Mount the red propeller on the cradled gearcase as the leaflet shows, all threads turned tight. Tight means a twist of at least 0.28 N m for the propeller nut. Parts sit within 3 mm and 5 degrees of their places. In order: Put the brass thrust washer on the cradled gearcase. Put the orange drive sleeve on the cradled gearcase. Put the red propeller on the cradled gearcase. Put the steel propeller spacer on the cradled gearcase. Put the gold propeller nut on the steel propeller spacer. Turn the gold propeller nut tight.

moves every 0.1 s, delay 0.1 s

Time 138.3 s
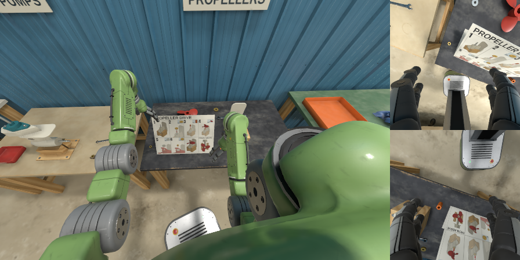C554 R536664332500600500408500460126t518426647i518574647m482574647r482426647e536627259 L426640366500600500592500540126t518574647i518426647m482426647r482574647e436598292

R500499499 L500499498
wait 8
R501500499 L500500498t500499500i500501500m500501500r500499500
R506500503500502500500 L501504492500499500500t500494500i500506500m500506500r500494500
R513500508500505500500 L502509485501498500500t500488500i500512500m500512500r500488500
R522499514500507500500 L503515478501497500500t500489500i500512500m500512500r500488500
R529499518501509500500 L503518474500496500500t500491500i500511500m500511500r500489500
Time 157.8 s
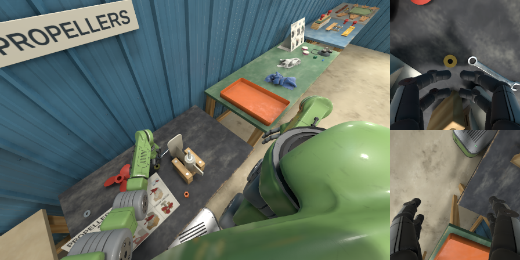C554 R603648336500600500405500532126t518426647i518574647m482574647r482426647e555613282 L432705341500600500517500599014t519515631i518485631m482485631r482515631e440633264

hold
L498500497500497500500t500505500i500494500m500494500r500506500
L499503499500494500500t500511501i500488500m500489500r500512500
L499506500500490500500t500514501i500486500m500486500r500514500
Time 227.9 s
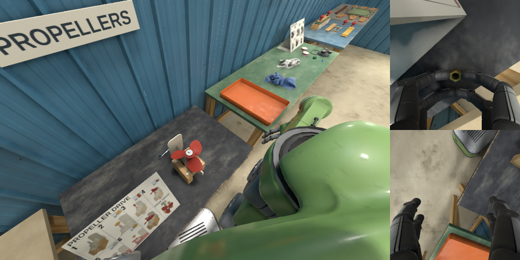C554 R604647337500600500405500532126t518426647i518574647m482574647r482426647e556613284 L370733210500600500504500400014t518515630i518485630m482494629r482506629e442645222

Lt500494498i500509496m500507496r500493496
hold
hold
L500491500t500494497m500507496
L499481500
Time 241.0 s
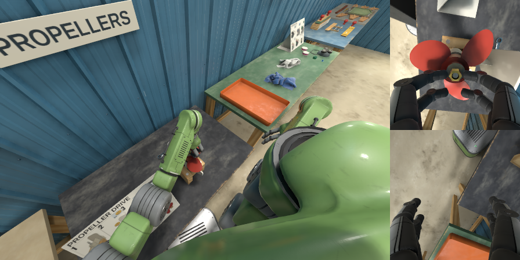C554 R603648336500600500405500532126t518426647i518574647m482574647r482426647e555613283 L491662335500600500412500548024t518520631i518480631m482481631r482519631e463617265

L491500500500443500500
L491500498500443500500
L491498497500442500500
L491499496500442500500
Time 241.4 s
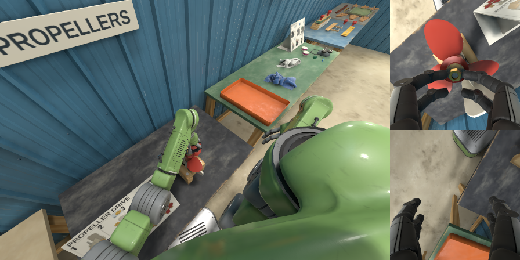C554 R603647336500600500405500532126t518426647i518574647m482574647r482426647e555613283 L487662335500600500403500478024t518520631i518480631m482481631r482519631e462619266

L492499495500447500500
L495500496500466500500
L498500497500487500500
hold
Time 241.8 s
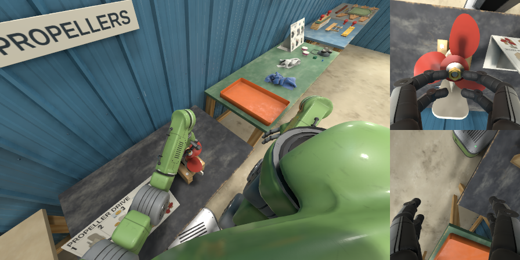C554 R603647336500600500405500532126t518426647i518574647m482574647r482426647e555613283 L485662334500600500434500425024t518520631i518480631m482481631r482519631e461622265

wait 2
Lt500497500i500503500m500503500r500497500
Lt500495500i500505500m500505500r500495500
Lt500495500i500505500m500505500r500495500
L500499499500501500500t500496500i500506500m500505500r500495500
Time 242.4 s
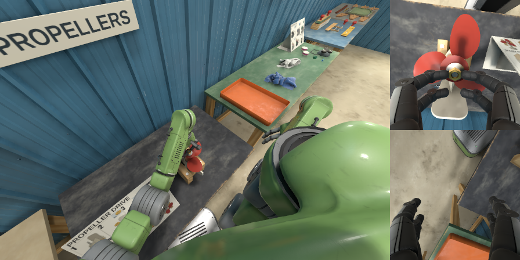C554 R603647336500600500405500532126t518426647i518574647m482574647r482426647e555613283 L485662334500600500433500426018t518516631i518483631m482484631r482516631e460622265

L500499499500506500500t500501499i500503498m500502499r500498499
L501499500500514500500t500498497i500507495m500505496r500495496
L503500501500530500500t500494495i500512492m500509494r500491494
L506499502501546500500t500493496i500513493m500509495r500491495
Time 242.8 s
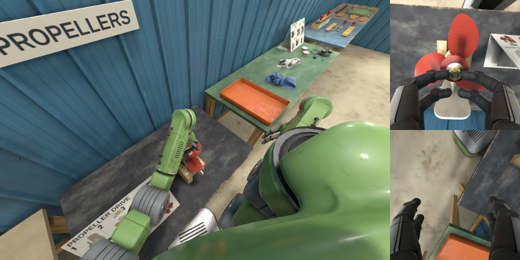C554 R603647336500600500405500532126t518426647i518574647m482574647r482426647e555613283 L486662335500600499423499436016t518516630i518484630m482489628r482511629e461621265

L507498501501555499500t500492497i500514494m500508497r500492497
L508498499500557500500
L508499497500557500500
L508499496500557500500i500514493
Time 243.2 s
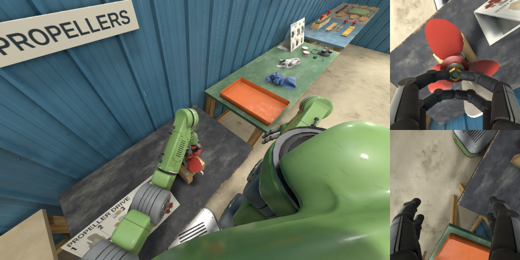C554 R603647336500600500405500532126t518426647i518574647m482574647r482426647e555613282 L489662336499600500400499508014t518515630i518485631m482494627r482506627e462618265

L507499494500556500500
L506499493500556499500e501491496
Re501501501 L505499492500556499500i500512494m500503499r500497499e500490493
L503499491501557500500t500494496i500511494m500502499
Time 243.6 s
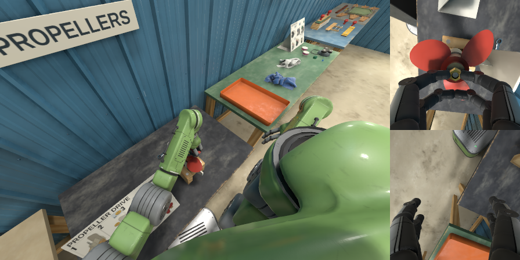C554 R603648336500600500405500532126t518426647i518574647m482574647r482426647e555614282 L492663334500600499438500578014t518515630i518485631m482494627r482506627e463615264

L502500490501557500500t500494497r500498499
L500500489500556500500i500510494m500501499r500499499
L498499490500556500500t500494497i500510495
L496499490500557500500t500494497i500509495
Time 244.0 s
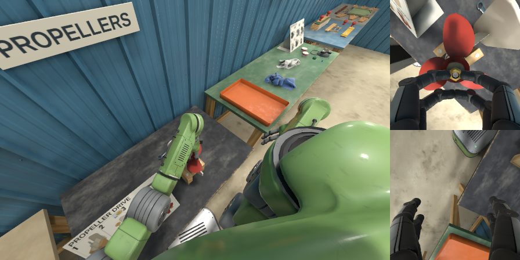C554 R603649336500600500405500532126t518426647i518574647m482574647r482426647e555615283 L493664331500600500514500599014t518515631i518485631m482493627r482507627e462614260

L495499491500557500500i500510495m500502499r500498499
L494500492500556500500i500511494
L492500493500556500500t500493496m500503499r500497499
L491499495500556500500
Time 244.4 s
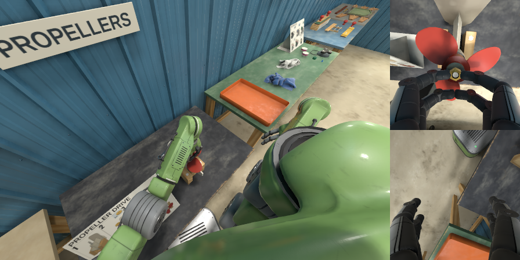C554 R603649336500600500405500532126t518426647i518574647m482574647r482426647e555615283 L491664328500600500582500557014t518515630i518485631m482493627r482507627e460611257

L491499496500556500500
L491499498500553500500
L494499498500534500500
L497499498500513500500
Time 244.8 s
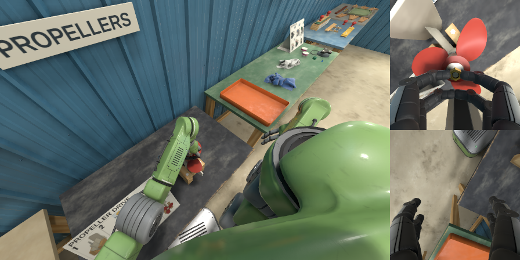C554 R603649336500600500405500532126t518426647i518574647m482574647r482426647e555615283 L488664327500600500599500485014t519515630i518485631m482494627r482506627e459608255

L499499498500502500500
Lt500494497i500510495m500502499r500498499
Lt500495498i500508496m500501499r500499499
Lt500498499i500503499m500501500r500499500
Lt500501500i500499500m500499500r500501500
